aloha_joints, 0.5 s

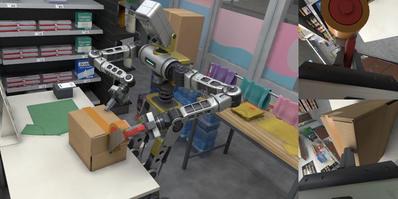R joints 82 10 -103 122 -161 87 16, 404 81 217, 77 32 -56, -57 -7 -82, 0. L joints 77 107 -93 121 -77 6 30, 442 408 279, 89 -27 -38, -8 71 -70, 22. Torso joints 451. Base. Camera 942 1235 956, -51 -73 -46, -85 52 12
[1.336, 1.861, -1.632, 2.104, -1.337, 0.111, 0.515, 0.20, 1.425, 0.169, -1.797, 2.125, -2.807, 1.518, 0.282, 0.00, 0.451, 0.000, 0.000, 0.000]

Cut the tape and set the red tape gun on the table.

[1.321, 1.862, -1.616, 2.112, -1.349, 0.101, 0.538, 0.00, 1.421, 0.170, -1.799, 2.119, -2.799, 1.504, 0.279, 0.00, 0.451, 0.000, 0.000, 0.000]
